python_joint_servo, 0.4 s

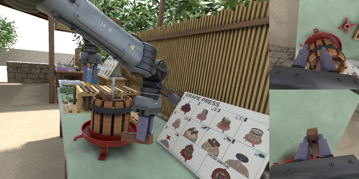R joints -37 -12 30 108 -18 -79 -92, 108 -358 169, -17 0 -98, -96 21 17, 25. L joints 70 9 -112 101 -69 -24 51, 301 5 297, 0 0 -100, 76 -65 0, 34. Torso joints 705. Base. Camera -334 -479 396, 92 35 -18, 37 -93 9
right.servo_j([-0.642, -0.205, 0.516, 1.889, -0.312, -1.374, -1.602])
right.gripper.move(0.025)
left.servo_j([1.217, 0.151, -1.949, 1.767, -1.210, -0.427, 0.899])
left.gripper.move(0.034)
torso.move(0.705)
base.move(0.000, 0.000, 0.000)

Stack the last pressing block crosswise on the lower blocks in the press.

right.servo_j([-0.671, -0.109, 0.244, 2.024, 0.109, -1.500, -1.052])
right.gripper.move(0.014)
